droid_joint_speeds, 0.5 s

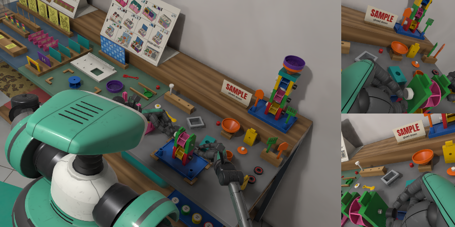R joints 56 64 -54 118 76 -27 65, 533 -78 125, -1 86 -50, 100 1 -1, 7, tips 16 30 125, 16 60 126, 6 44 68, -10 41 60, -21 40 55. L joints 52 63 -51 121 67 -28 73, 520 64 128, 0 -87 -50, -100 0 0, 0, tips 15 -37 125, 16 -57 126, 6 -43 74, -10 -40 66, -22 -39 60. Torso joints 173. Base. Camera -260 -454 1079, 61 41 -67, 63 -77 10

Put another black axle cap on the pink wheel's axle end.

[0.02, -0.09, -0.01, -0.02, -0.05, -0.04, 0.02, 1.00, 0.000, 0.000, 0.000, 0.000, 0.000, 0.000, 0.000, 0.000, 0.000, 0.000, 0.000, 0.000, 0.000, 0.000, 0.000, 0.00, -0.07, 0.00, 0.00, -0.10, -0.04, 0.08, 1.00, 0.000, 0.000, 0.000, 0.000, 0.000, 0.000, 0.000, 0.000, 0.000, 0.000, 0.000, 0.000, 0.000, 0.000, 0.000, 0.000, 0.000, 0.000, 0.000]
